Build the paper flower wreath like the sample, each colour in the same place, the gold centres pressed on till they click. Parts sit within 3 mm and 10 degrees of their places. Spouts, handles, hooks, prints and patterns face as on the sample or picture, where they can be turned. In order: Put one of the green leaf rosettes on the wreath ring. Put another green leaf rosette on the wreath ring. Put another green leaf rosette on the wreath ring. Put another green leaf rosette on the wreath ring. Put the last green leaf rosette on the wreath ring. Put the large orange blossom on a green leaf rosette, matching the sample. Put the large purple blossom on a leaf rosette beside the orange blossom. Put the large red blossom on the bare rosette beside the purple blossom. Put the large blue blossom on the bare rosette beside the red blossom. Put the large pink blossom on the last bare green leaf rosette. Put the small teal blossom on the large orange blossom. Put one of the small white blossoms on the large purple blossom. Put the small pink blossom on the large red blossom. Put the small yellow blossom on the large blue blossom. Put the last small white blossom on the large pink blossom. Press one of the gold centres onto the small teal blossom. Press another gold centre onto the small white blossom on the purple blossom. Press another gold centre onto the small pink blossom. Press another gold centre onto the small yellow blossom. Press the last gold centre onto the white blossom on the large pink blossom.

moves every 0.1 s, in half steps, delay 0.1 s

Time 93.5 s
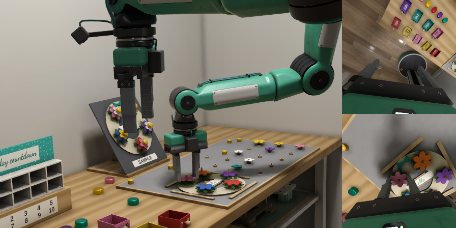C511 R504618614500600500590501544044e596550632 L482550478499600500519500598110e542494406

R502504500
hold
hold
R502498502500500500510
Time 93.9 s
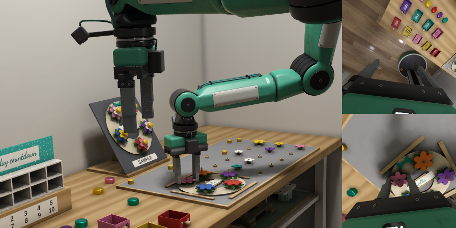C511 R504618613500600500590501544044e596550632 L482550478499600500519500598110e542494406

R502498502500500500507
hold
hold
hold
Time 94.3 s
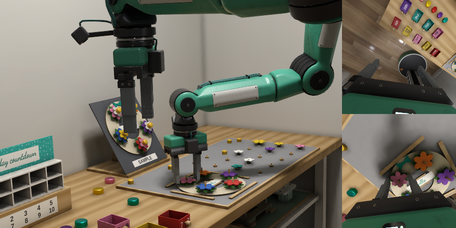C511 R504618614500600500590500544051e596550632 L482550478499600500519500598110e542494406

hold
R504480501
R504460503
R511454508
R521462519500500500492
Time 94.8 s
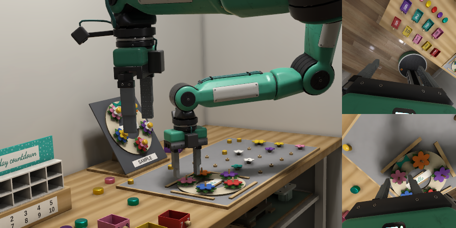C511 R505612614499600500590501544051e597550633 L482550478499600500519500598110e542494406

R538478534500502500500
R553492550
R568500559
R574500566
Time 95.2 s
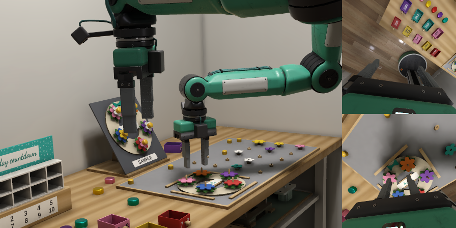C511 R515610623499600500590501543043e607549640 L482550478499600500519500598110e542494406

R576498569500502500500e567480551
R575498571
R575500571
R574504566
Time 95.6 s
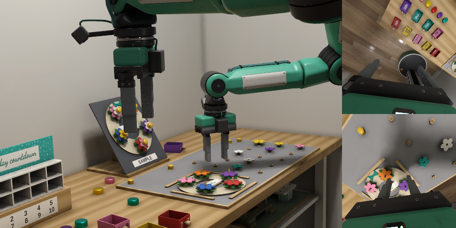C511 R530609637499600500591501542043e623545649 L482550478499600500519500598110e542494406

R569516561500502498500
R561526553
R543526539
R527518526
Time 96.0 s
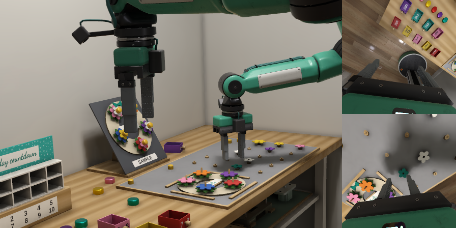C511 R542614648500600500591500541043e634540654 L482550478499600500519500598110e542494406

R514508511
R505502503
R502500500
hold
hold
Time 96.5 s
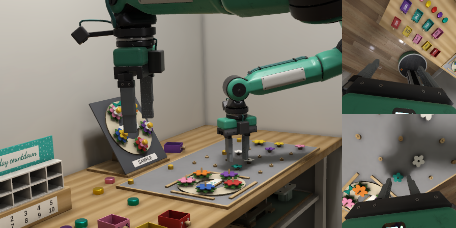C511 R544615649500600500591500541043e635539655 L482550478499600500519500598110e542494406

hold
R500510498
R499518496500498500500
R501522496
R500518498
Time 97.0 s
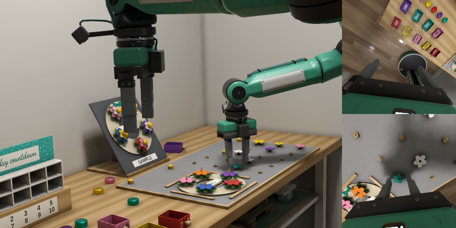C511 R543618649500600500591500542043e634540654 L482550478499600500519500598110e542494406

R502512500
hold
R502500500
R502500500500500502485
hold
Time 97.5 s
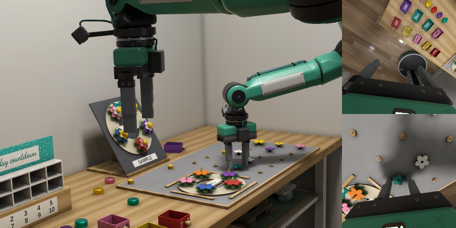C511 R543620649500600500591500542043e634541653 L482550478499600500519500598110e542494406

R502498500
hold
hold
hold
R502482500
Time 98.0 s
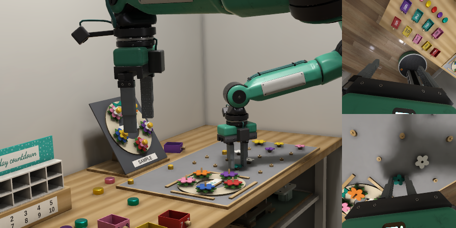C511 R543620649500600500591500542032e634540653 L482550478499600500519500598110e542494406

R500466498
R491454494500494500500
R480452486500484500500
R461468474500474500500
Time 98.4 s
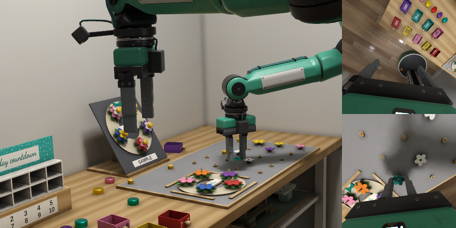C511 R541612647499600500588500547032e633539656 L482550478499600500519500598110e542494406

R441486459500466498500
R427498450500464498500
R419500447500462500500
R425502450500462500500
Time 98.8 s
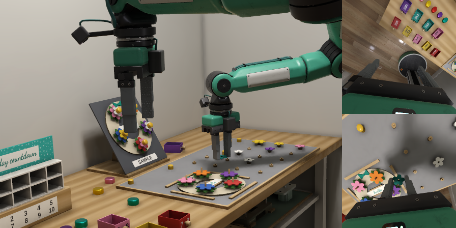C511 R527610638501600501574499567032e618543655 L482550478499600500519500598110e542494406

R434502454500464502500
R455502468500472502500
R473502480498480500500
R487500491500490500500
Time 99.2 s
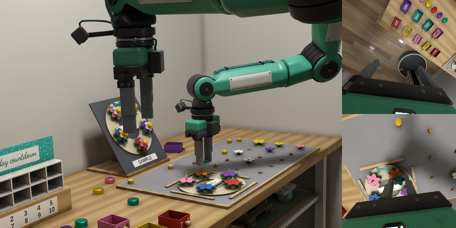C511 R516611631500600500558499581032e606544653 L482550478499600500519500598110e542494406

R496500497500496500500
hold
hold
R504502503
R506504501498500502500
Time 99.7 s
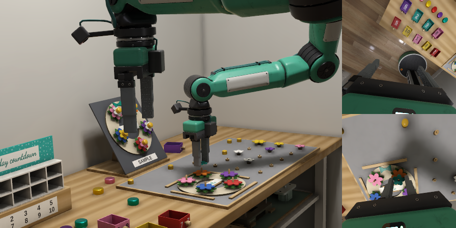C511 R515611630500600500557499582032e605544653 L482550478499600500519500598110e542494406

R504508501
R502512500
R502514500
R502514500
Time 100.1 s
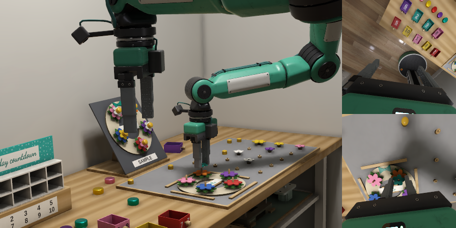C511 R516613630500600499557501582032e606544652 L482550478499600500519500598110e542494406

R502514500
R502512500
hold
hold
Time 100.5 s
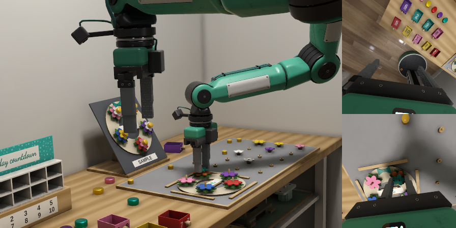C511 R516616630500600499557501582032e606545651 L482550478499600500519500598110e542494406

hold
R502498500500500500510
R502498500500500500507
hold
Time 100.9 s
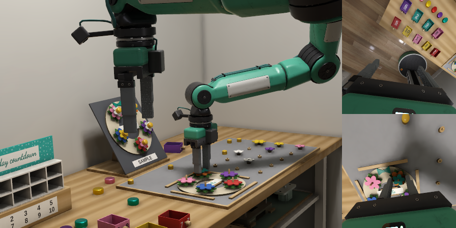C511 R516616630500600499557500582039e606545651 L482550478499600500519500598110e542494406

hold
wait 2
R502480502
R504462503
R510464510500498500500
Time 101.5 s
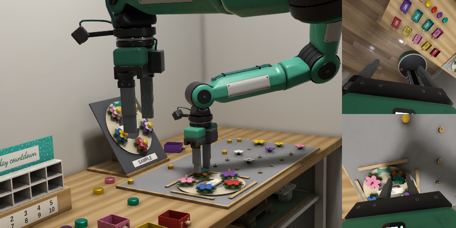C511 R516614630500600500557500582039e606544652 L482550478499600500519500598110e542494406

R523478519500494500504
R538488534500490500500e531482539
R552496547500488500500e543474548
R563498560500488500500
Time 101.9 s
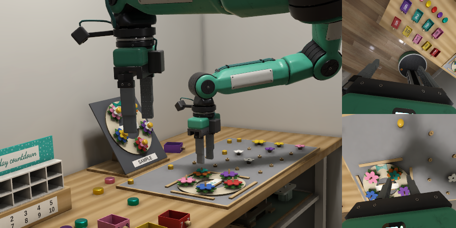C511 R521609635500600500552500585043e612541660 L482550478499600500519500598110e542494406

R572500566500488500500
R576498567500486500500
R574500566500486500500
R574500568500486500500
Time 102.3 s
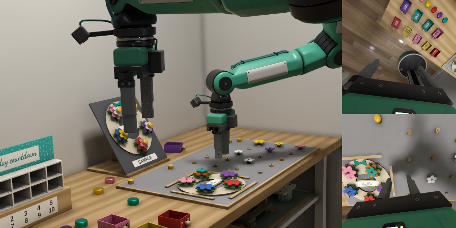C511 R535609648500600500544500590043e626532670 L482550478499600500519500598110e542494406

R574504568500486500500
R567514563500486500500
R559524553500486500500
R541524537502490500500
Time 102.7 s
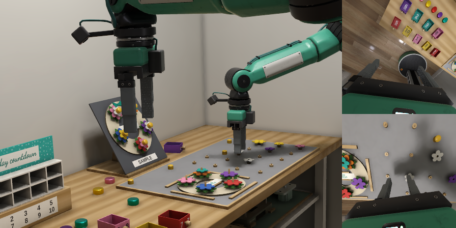C511 R549612661500600500535500594043e636522678 L482550478499600500519500598110e542494406

R528518524502494500500
R514510511
hold
hold
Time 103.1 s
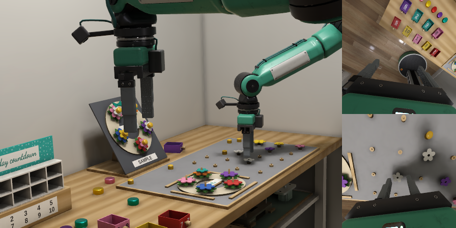C511 R554615666499600500531500595043e638520679 L482550478499600500519500598110e542494406

hold
hold
hold
R500498498
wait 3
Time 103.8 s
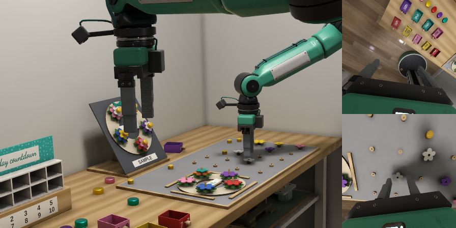C511 R554615666499600501531500595043e638520679 L482550478499600500519500598110e542494406

R503508496498498500500
R501518494
R501522494
R502518498
R502510500
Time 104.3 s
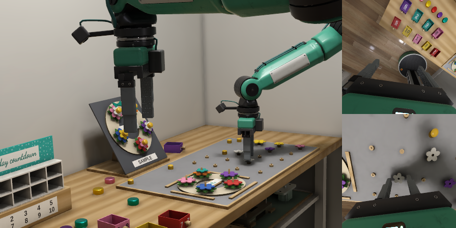C511 R554619665500600500530500595043e637522678 L482550478499600500519500598110e542494406

R502504500
hold
hold
R502500498500500498486
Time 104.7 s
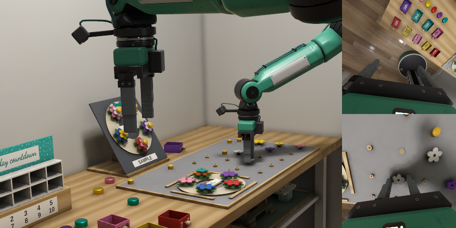C511 R554620665500600500530500595043e637522677 L482550478499600500519500598110e542494406

hold
hold
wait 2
R502498500500500502496
hold
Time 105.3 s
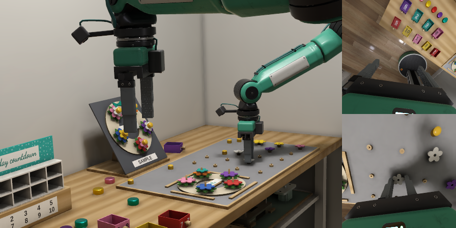C511 R554620665500600500530500595032e637523677 L482550478499600500519500598110e542494406

hold
hold
R500482500
R500466498
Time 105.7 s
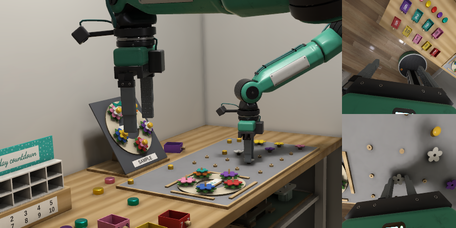C511 R554619665500600500530500595032e637522678 L482550478499600500519500598110e542494406

R496452489500502500500
R491452476500506500500
R479468455500512500500
R471488433500516500500
